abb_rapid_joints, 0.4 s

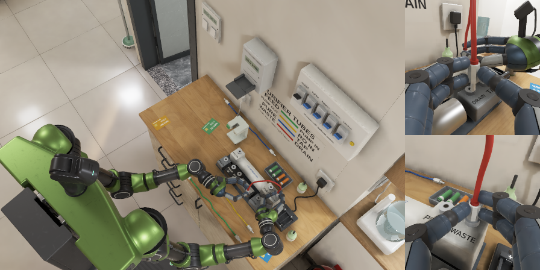R joints 42 12 99 77 -100 18, 613 -403 958, 96 22 -19, 25 -95 18, 7, tips 0 -10 143, 12 13 148, -12 13 147. L joints -37 16 88 81 -60 15, 530 -295 979, 56 -83 0, -83 -56 -2, 8, tips 0 14 145, 12 -11 146, -12 -11 146. Torso joints 548. Base. Camera -8 -566 2511, 35 34 -87, 67 -74 -1
T_ROB_R: MoveAbsJ [41.5,11.9,98.7,77.3,-100.1,17.6], vmax, fine, tool0;
T_ROB_R: g_MoveTo 6.5;
T_ROB_R: Set_thumb [0.0,-10.4,142.6];
T_ROB_R: Set_index [11.5,13.5,147.6];
T_ROB_R: Set_middle [-11.5,13.0,147.2];
T_ROB_L: MoveAbsJ [-37.1,15.7,87.7,81.3,-60.2,14.6], vmax, fine, tool0;
T_ROB_L: g_MoveTo 8.1;
T_ROB_L: Set_thumb [0.0,14.2,144.9];
T_ROB_L: Set_index [11.5,-11.3,145.9];
T_ROB_L: Set_middle [-11.5,-10.6,145.9];
Set_torso [547.7];
Set_base [0.0,0.0,0.0];

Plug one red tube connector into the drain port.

T_ROB_R: MoveAbsJ [44.2,10.4,102.5,78.7,-103.0,19.5], vmax, fine, tool0;
T_ROB_R: g_MoveTo 28.1;
T_ROB_R: Set_thumb [0.0,-23.1,145.6];
T_ROB_R: Set_index [11.5,22.0,146.2];
T_ROB_R: Set_middle [-11.5,21.0,146.3];
T_ROB_L: MoveAbsJ [-37.4,16.5,86.6,80.4,-60.1,14.3], vmax, fine, tool0;
T_ROB_L: g_MoveTo 0.0;
T_ROB_L: Set_thumb [0.0,-2.0,137.8];
T_ROB_L: Set_index [11.5,2.8,139.6];
T_ROB_L: Set_middle [-11.5,3.4,139.4];
Set_base [0.0,0.1,0.0];
